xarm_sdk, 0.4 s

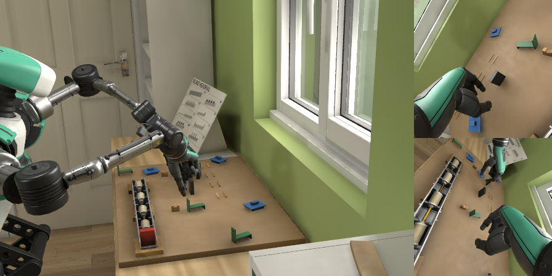R 604 -210 138, 16 -4 -99, 27 96 0, 11, tips 14 29 124, 16 66 125, 7 43 74, -10 41 65, -22 39 60. L 622 77 95, 4 13 -99, -94 34 0, 13, tips 15 -27 125, 15 -67 125, 6 -43 74, -10 -41 66, -21 -39 60. Base. Camera 456 -1504 686, 16 94 -30, 98 -18 -4
right.set_servo_cartesian([604.4, -210.3, 137.7, 179.7, 9.4, 164.5])
right.set_gripper_position(97)
right.move_thumb(14.4, 28.6, 124.4)
right.move_index(15.5, 65.6, 125.0)
right.move_middle(6.5, 43.5, 74.1)
right.move_ring(-9.8, 40.7, 65.5)
right.move_little(-21.5, 38.8, 59.5)
left.set_servo_cartesian([622.4, 76.6, 95.1, 179.8, 7.8, -109.8])
left.set_gripper_position(117)
left.move_thumb(15.4, -27.0, 124.6)
left.move_index(15.0, -67.0, 125.1)
left.move_middle(6.4, -43.4, 73.9)
left.move_ring(-9.7, -40.6, 65.7)
left.move_little(-21.0, -39.4, 59.7)
base.move(0.0, 0.0, 0.0)

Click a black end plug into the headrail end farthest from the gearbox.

right.set_servo_cartesian([604.1, -212.0, 137.7, 179.7, 9.4, 164.4])
right.set_gripper_position(98)
right.move_thumb(14.5, 28.5, 124.5)
right.move_index(15.4, 65.5, 125.0)
right.move_middle(6.5, 43.6, 73.8)
right.move_ring(-9.9, 40.8, 65.5)
right.move_little(-21.3, 38.8, 59.6)
left.set_servo_cartesian([644.2, 98.7, 97.1, 179.8, 7.9, -109.8])
left.set_gripper_position(64)
left.move_thumb(15.4, -33.1, 123.1)
left.move_index(16.0, -63.0, 124.6)
left.move_middle(6.4, -43.5, 73.0)
left.move_ring(-9.8, -40.6, 64.7)
left.move_little(-20.9, -39.4, 58.8)
base.move(0.0, -0.3, 0.0)
